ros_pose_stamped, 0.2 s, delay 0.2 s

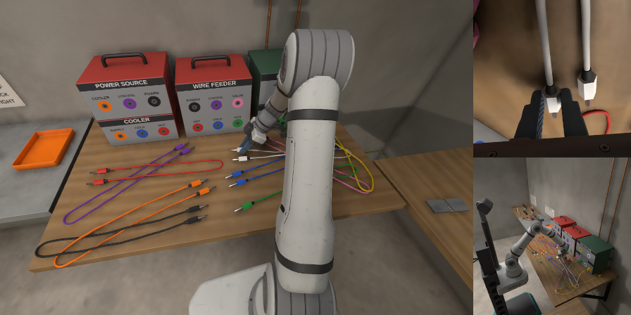R 587 -49 27, 12 49 -86, -97 24 0, 18. Base. Head -15 47. Camera 2 130 624, 66 -17 -73, -25 -97 0
pose: {position: {x: 0.5871, y: -0.0491, z: 0.0274}, orientation: {x: -0.595, y: 0.761, z: 0.161, w: 0.204}}
gripper: {position: 0.0178}
base: {forward: 0.0000, left: 0.0000, turn_left: 0.000}
head: {pan: -0.256, tilt: 0.815}

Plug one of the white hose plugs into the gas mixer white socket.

pose: {position: {x: 0.5892, y: -0.0943, z: 0.0876}, orientation: {x: -0.446, y: 0.856, z: 0.121, w: 0.230}}
gripper: {position: 0.0000}
base: {forward: 0.0002, left: 0.0000, turn_left: 0.000}
